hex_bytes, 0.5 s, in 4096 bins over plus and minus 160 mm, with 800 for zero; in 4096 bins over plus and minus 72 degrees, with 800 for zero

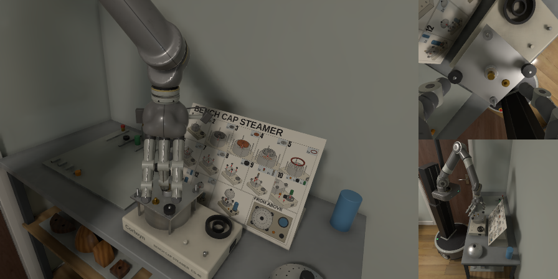R -81 353 525, 0 100 0, 6 0 -100, 105, tips 0 -70 176, 30 125 157, 0 58 178, -30 123 159. Base. Camera 1342, 3 45 89, 100 -7 0

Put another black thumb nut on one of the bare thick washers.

70E4A18728047F88AB9128008AE7FE80080080080070D805800800800800800800
